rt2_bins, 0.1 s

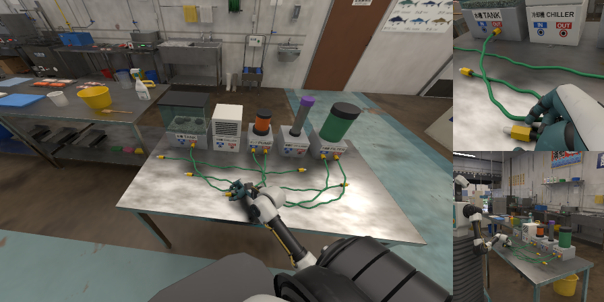R 410 -215 24, 23 64 -73, 92 -38 -4, 21, tips 15 22 124, 15 72 125, 7 44 74, -10 41 64, -21 39 59. Base. Head -24 42. Camera 82 -37 659, 66 -30 -69, -41 -91 1

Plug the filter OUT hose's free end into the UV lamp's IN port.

0 125 121 134 128 129 128 198 128 128 128 128 128 128 128 128 128 128 128 129 128 128 128 128 128 128 128 128
